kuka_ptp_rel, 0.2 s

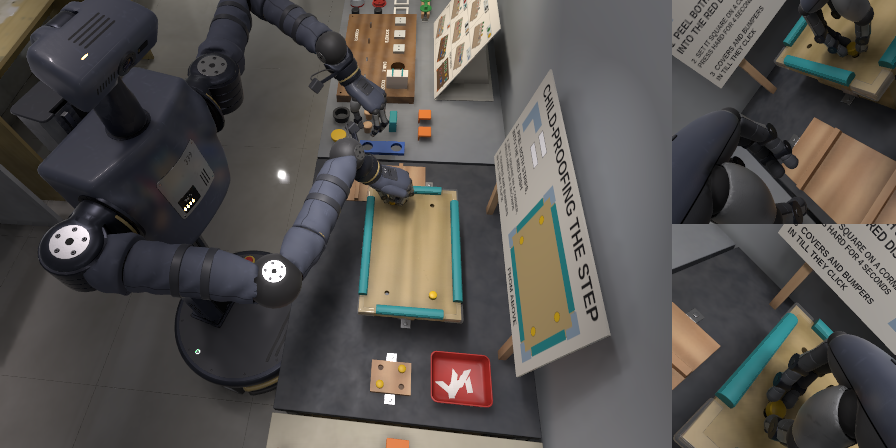R joints 80 -13 -91 79 46 -74 70, 480 240 153, -1 1 -100, 89 45 0, 10, tips 15 33 125, 24 57 125, 6 60 125, -10 42 58, -22 41 53. L joints 82 112 -87 136 77 -49 19, 356 401 201, 0 0 -100, -99 16 0, 25, tips 15 -27 124, 24 -67 126, 6 -67 125, -10 -40 66, -22 -39 59. Torso joints 660. Base. Camera 646 -363 1035, -26 47 -85, 92 38 -7

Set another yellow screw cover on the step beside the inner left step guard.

R: PTP_REL {A1 -0.52, A2 -0.04, A3 -0.35, A4 -0.29, A5 -0.45, A6 0.41, A7 0.07}
R: GRIP(0.0)
R: SET_index({index_x 0.8, index_y 1.1, index_z 0.1})
R: SET_ring({ring_x 0.1, ring_y -0.8, ring_z 1.0})
L: PTP_REL {A1 -0.01, A2 -0.07, A3 0.00, A4 -0.03, A5 -0.03, A6 -0.02, A7 0.05}
L: GRIP(24.9)
